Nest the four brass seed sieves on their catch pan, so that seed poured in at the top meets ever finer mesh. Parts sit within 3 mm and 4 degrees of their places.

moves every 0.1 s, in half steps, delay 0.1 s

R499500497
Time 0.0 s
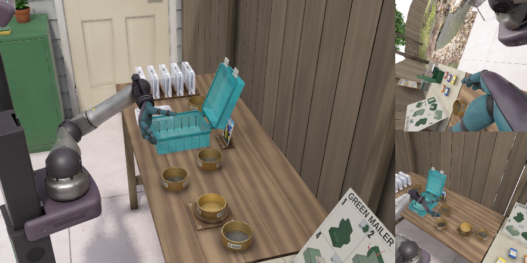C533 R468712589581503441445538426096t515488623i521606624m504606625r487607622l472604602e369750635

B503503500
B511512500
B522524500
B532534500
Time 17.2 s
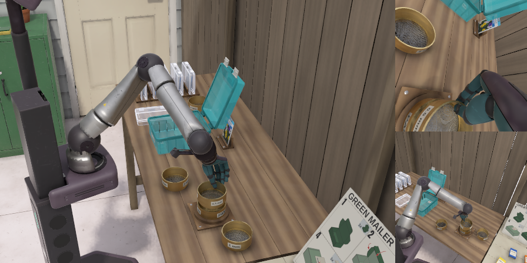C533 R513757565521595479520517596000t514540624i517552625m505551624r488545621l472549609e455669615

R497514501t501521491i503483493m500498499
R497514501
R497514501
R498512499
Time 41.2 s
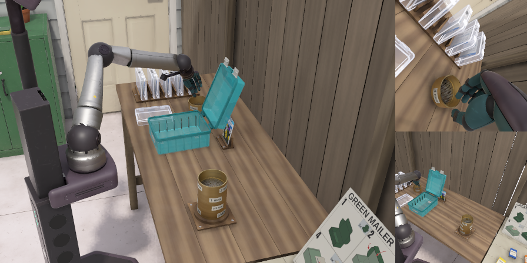C533 R492752729537593503485502599020t515529624i521564626m504564625r487564621l472567609e404680663

R514542620505494498500
R512542585
R510536550
R505522521
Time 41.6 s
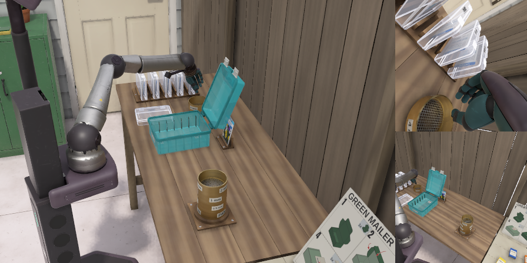C533 R494759751537593506481501598020t515529624i521564626m504564625r487564621l472567609e412695670

hold
hold
R501498498
hold
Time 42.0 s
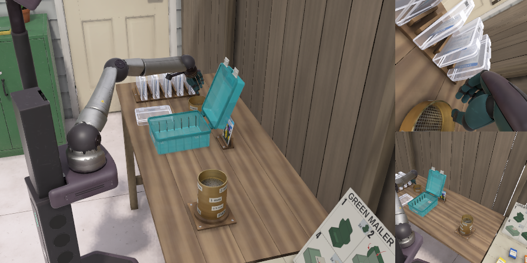C533 R494762754538592507481500598020t515529624i521564626m504564625r487564621l472567609e414698670

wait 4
R502496494
hold
hold
hold
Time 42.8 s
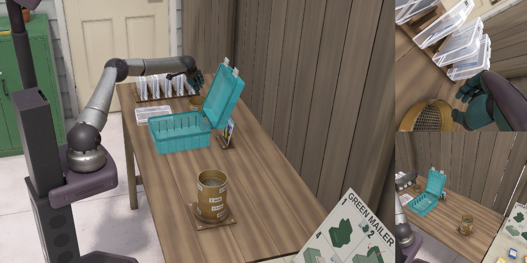C533 R495762754538592507481500598020t515529624i521564626m504564625r487564621l472567609e414698670

hold
R497510497
R497526497
R495544496
R497554497t500504500i500494499m500495500r500495500l500494500
R497550497
